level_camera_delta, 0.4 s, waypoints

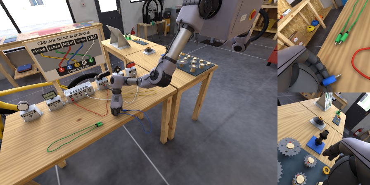R 491 458 1286, -2 100 -2, -58 0 82, 96, tips 15 -12 123, 26 105 124, 5 106 125, -16 106 122, -40 102 103. L -205 659 601, -2 100 1, 7 -1 100, 14, tips 15 -33 123, 22 -62 124, 5 -62 124, -11 -40 64, -27 -37 58. Base. Camera 672, -5 63 77, 100 7 0

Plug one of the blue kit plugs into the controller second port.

R501500499 L503504499500500500502t501502501i500498501m500498500r500500495l500500497 B500500500
